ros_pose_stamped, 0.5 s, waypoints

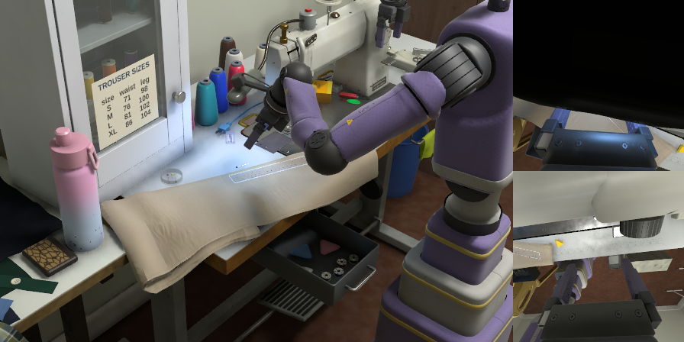R 397 -253 305, 0 0 -100, 0 -100 0, 68. L 434 202 215, 45 14 -88, 30 -96 0, 68. Camera -397 1188 1020, 53 -63 -57, -76 -65 2
right_pose: {position: {x: 0.3966, y: -0.2528, z: 0.3050}, orientation: {x: 1.000, y: -0.001, z: -0.001, w: 0.000}}
right_gripper: {position: 0.0680}
left_pose: {position: {x: 0.4338, y: 0.2023, z: 0.2153}, orientation: {x: -0.959, y: -0.145, z: -0.239, w: 0.035}}
left_gripper: {position: 0.0680}

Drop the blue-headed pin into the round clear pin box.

right_pose: {position: {x: 0.3968, y: -0.2530, z: 0.3057}, orientation: {x: 1.000, y: -0.001, z: 0.000, w: 0.000}}
left_pose: {position: {x: 0.4343, y: 0.2024, z: 0.1641}, orientation: {x: -0.959, y: -0.145, z: -0.239, w: 0.034}}
